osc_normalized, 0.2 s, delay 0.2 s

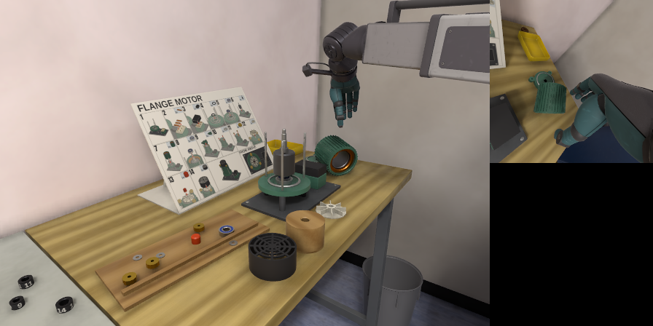R 620 -361 1008, -11 -4 -99, 37 -93 0, 77, tips 15 2 122, 21 93 122, 4 94 123, -13 94 120, -28 92 103. Base. Camera 296 501 1194, 58 -74 -33, -80 -60 -4

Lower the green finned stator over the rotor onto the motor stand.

[0.023, -0.047, -0.047, -0.013, 0.046, -0.197, -1.00, 0.000, -0.044, -0.024, 0.000, 0.041, -0.023, 0.000, 0.042, -0.024, 0.000, 0.042, -0.024, -0.007, 0.044, -0.027, 0.000, 0.000, 0.000]
